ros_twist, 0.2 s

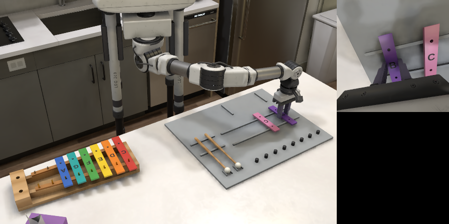R 453 565 28, 1 -1 -100, 39 -92 1, 29. Base. Camera 1746 -129 1041, -80 11 -59, 14 99 0

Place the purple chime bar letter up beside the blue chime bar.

twist: {linear: {x: 0.000, y: 0.000, z: 0.071}, angular: {x: 0.00, y: 0.00, z: 0.00}}
gripper: {position: 0.019}
cmd_vel: {linear: {x: 0.000, y: 0.000}, angular: {z: 0.00}}
